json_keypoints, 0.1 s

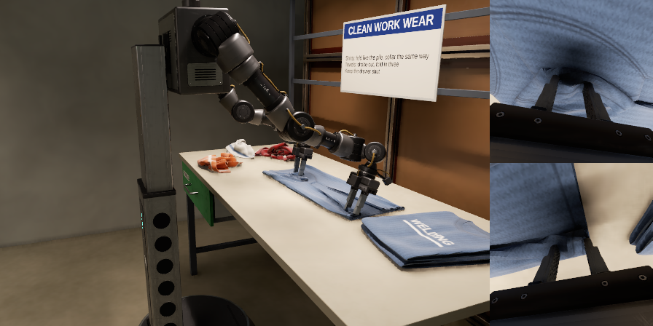R 502 -372 849, -38 0 -92, 0 -100 0, 40. L 555 125 850, -20 0 -98, 1 -100 0, 40. Base. Camera -286 -1445 1340, 33 91 -24, 94 -35 -1
{"right": {"points": [547.7, -372.5, 959.3, 501.4, -342.5, 848.6, 501.7, -402.2, 848.5]}, "left": {"points": [578.2, 125.6, 967.3, 554.8, 95.2, 849.8, 554.4, 155.0, 849.6]}, "base": [0.0, 0.0, 0.000]}

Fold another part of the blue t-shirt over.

{"right": {"points": [548.1, -372.2, 962.0, 502.5, -342.4, 851.0, 502.8, -402.1, 850.9]}, "left": {"points": [579.2, 125.9, 969.8, 555.7, 95.7, 852.2, 555.3, 155.5, 852.1]}}
